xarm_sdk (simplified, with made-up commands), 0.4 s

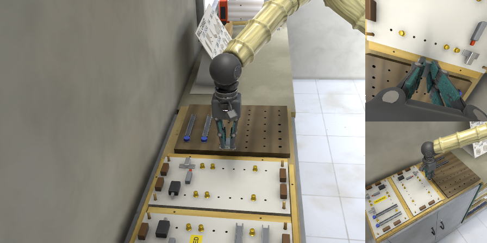R 735 -160 98, 0 -1 -100, 99 -15 0, 14. Base. Camera 770 837 777, 8 -85 -52, -100 -4 -9
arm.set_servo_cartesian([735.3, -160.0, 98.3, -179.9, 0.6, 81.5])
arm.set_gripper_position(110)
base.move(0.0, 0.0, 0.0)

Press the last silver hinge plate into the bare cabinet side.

arm.set_servo_cartesian([736.6, -112.0, 78.2, -180.1, 0.0, 81.8])
arm.set_gripper_position(0)
base.move(0.1, 0.0, 0.0)
